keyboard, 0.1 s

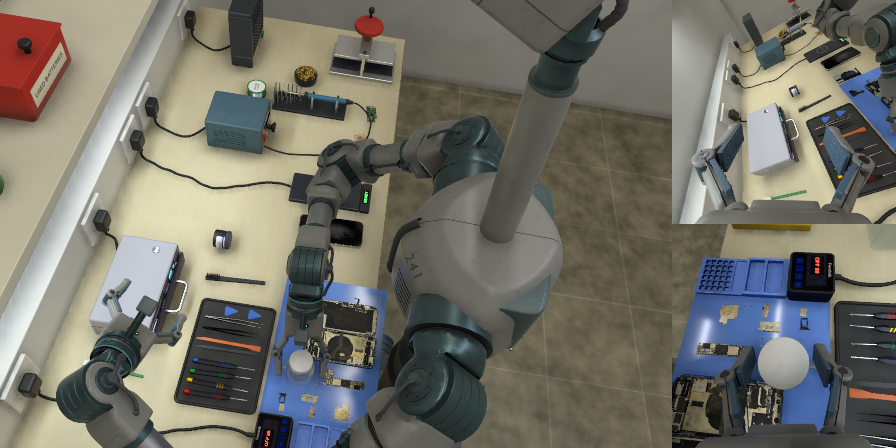R 30 1136 415, -1 78 -63, -100 0 2, 72. L -225 934 452, 17 48 86, 84 38 -38, 96. Camera 1165, 7 83 56, 100 -9 0

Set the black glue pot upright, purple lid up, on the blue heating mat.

R> r6 w2
